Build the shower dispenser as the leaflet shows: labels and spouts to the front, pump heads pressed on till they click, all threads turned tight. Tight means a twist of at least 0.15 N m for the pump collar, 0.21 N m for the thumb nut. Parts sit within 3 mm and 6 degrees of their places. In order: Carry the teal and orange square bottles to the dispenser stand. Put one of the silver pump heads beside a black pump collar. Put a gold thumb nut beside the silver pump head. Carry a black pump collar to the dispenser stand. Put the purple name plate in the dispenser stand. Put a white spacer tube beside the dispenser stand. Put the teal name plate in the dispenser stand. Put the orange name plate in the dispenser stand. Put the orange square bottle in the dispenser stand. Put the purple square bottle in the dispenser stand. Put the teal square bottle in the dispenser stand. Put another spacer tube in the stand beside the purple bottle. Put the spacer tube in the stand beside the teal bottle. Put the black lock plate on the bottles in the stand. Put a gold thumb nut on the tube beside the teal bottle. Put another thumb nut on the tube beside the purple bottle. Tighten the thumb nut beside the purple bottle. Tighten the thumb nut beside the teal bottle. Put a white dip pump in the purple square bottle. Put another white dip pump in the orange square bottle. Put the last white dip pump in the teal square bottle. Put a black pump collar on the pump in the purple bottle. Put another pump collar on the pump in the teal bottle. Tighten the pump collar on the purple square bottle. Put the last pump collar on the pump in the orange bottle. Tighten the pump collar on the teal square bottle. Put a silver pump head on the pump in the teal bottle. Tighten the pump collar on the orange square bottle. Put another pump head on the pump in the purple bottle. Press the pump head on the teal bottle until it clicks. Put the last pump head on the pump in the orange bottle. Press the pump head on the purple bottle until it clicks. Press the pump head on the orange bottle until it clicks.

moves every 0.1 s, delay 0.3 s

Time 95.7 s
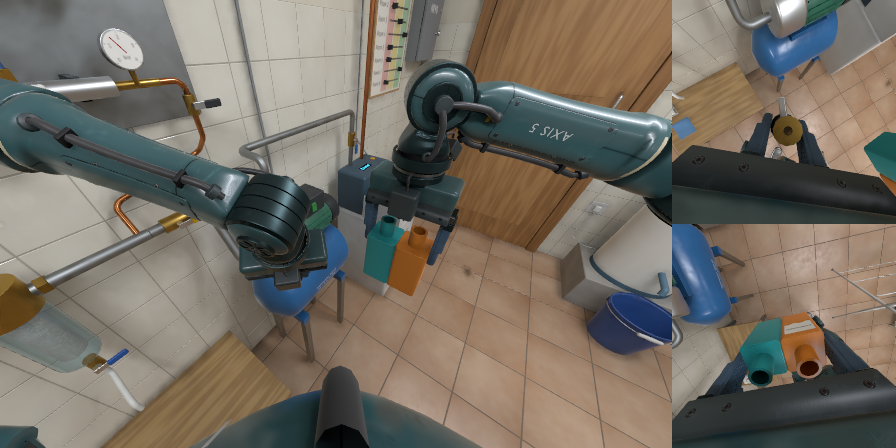C539 R527568315500600500584500445095e599529297 L483582313493591542598500519033e415510298 E501539

hold
hold
B501499499
hold
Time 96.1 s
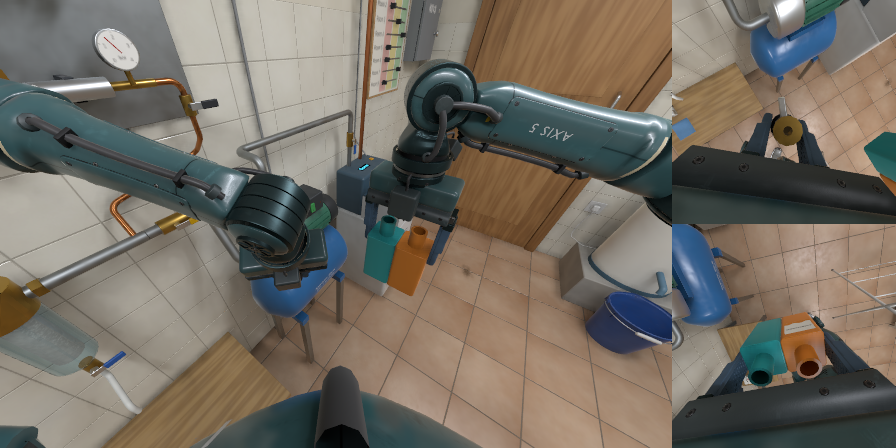C539 R527568315500600500584500445095e599529297 L483582313492591542598500519033e415510298 E501539

B503499498
B505499497
B506498496
B506497495
